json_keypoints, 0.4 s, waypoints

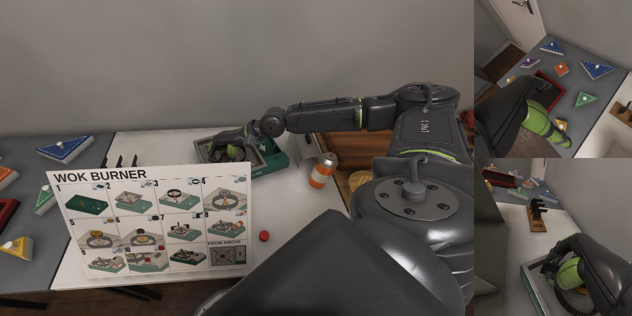R 444 -234 94, -3 38 -92, 90 41 14, 18, tips 15 31 124, 23 64 125, 6 64 125, -10 41 59, -21 39 54. L 615 330 321, -4 -41 -91, -84 -48 25, 96, tips 15 12 123, 21 -106 124, 4 -106 125, -13 -107 122, -28 -104 102. Base. Head -36 51. Camera 85 -45 615, 51 -37 -78, -59 -81 0
{"right": {"points": [447.3, -279.7, 204.6, 426.7, -241.8, 91.0, 460.6, -226.4, 96.3], "thumb": [14.8, 31.3, 123.8], "index": [23.3, 63.8, 125.0], "middle": [5.8, 64.1, 125.3], "ring": [-10.1, 41.3, 59.3], "little": [-21.3, 39.3, 53.7]}, "left": {"points": [619.0, 379.6, 430.2, 566.0, 302.3, 335.4, 663.4, 358.2, 306.4], "thumb": [15.0, 12.0, 123.1], "index": [21.1, -105.7, 124.2], "middle": [4.0, -106.2, 125.3], "ring": [-12.6, -106.9, 121.5], "little": [-28.2, -104.4, 102.2]}, "base": [0.0, 0.0, 0.000], "head": [-0.627, 0.888]}

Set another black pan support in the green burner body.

{"right": {"points": [447.1, -279.9, 204.8, 427.5, -241.6, 91.4, 459.6, -226.9, 96.4], "thumb": [15.1, 31.1, 123.9], "index": [23.2, 62.4, 125.1], "middle": [6.5, 62.5, 125.5], "ring": [-10.0, 40.4, 64.9], "little": [-21.1, 39.0, 58.0]}, "left": {"points": [618.8, 379.5, 430.4, 565.8, 302.2, 335.5, 663.2, 358.1, 306.5], "thumb": [15.0, 11.9, 123.1]}}
